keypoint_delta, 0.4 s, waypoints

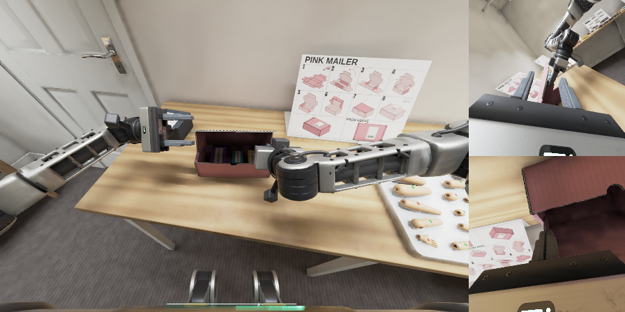R 105 329 322, 1 53 85, -100 -2 2, 2. L -113 247 301, 97 -15 -19, -1 77 -64, 50. Base. Head 0 49. Camera 1246, 0 75 66, 100 0 0

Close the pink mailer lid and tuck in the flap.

R501500501495502499504502499 L520499500500470525499531474 B500500500 E501500
